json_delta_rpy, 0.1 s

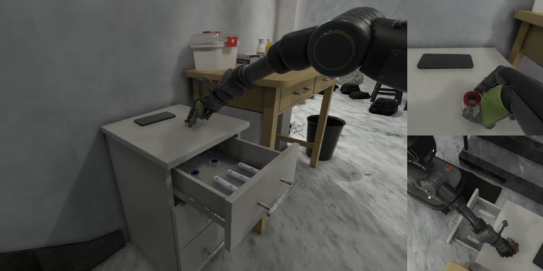R 740 -214 618, 33 46 -82, 82 -58 0, 17, tips 17 30 113, 17 77 113, 7 51 61, -12 48 55, -26 45 51. Camera 217 262 876, 64 -66 -41, -73 -69 -3

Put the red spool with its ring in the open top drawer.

{"arm": {"position": {"x": -1.1, "y": -0.5, "z": 4.9}, "grip": 0.04, "thumb": {"thumb_x": 0.4, "thumb_y": -2.2, "thumb_z": 1.1}, "index": {"index_x": -0.4, "index_y": 2.3, "index_z": 0.9}}}
